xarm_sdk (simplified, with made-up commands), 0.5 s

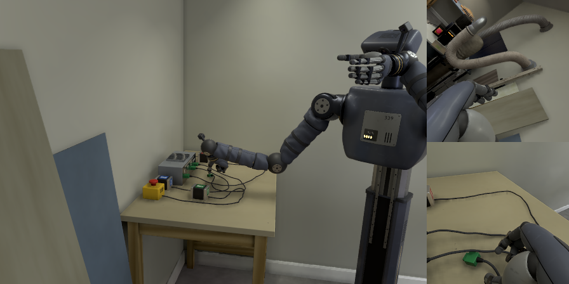R 190 -728 53, -13 -49 -86, -97 25 0, 21, tips 15 22 124, 15 72 125, 6 44 74, -10 40 66, -21 39 59. L 475 4 607, 63 -77 2, -77 -62 14, 96, tips 15 12 123, 21 -106 124, 4 -106 125, -13 -107 122, -28 -104 102. Base. Camera 1421 398 614, -71 -66 -24, -68 73 2
right.set_servo_cartesian([190.2, -728.4, 53.0, -179.8, -30.3, -104.8])
right.set_gripper_position(183)
right.move_thumb(15.3, 22.0, 124.2)
right.move_index(15.1, 71.7, 125.5)
right.move_middle(6.0, 43.6, 73.9)
right.move_ring(-9.7, 40.1, 66.0)
right.move_little(-20.9, 38.8, 59.4)
left.set_servo_cartesian([474.8, 4.0, 607.1, 81.1, -82.1, 48.1])
left.set_gripper_position(850)
left.move_thumb(15.0, 12.0, 123.1)
left.move_index(21.1, -105.6, 124.2)
left.move_middle(4.0, -106.2, 125.3)
left.move_ring(-12.6, -106.9, 121.5)
left.move_little(-28.1, -104.4, 102.2)
base.move(0.0, 0.0, 0.0)

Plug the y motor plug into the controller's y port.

right.set_servo_cartesian([185.1, -728.1, 44.1, -179.8, -30.0, -105.6])
right.set_gripper_position(179)
right.move_thumb(15.4, 21.3, 124.1)
right.move_index(14.8, 71.3, 125.4)
right.move_middle(5.9, 43.7, 74.1)
right.move_ring(-9.8, 40.6, 66.4)
right.move_little(-20.6, 38.8, 59.5)
left.set_servo_cartesian([474.4, 3.9, 607.1, 81.0, -82.1, 48.2])
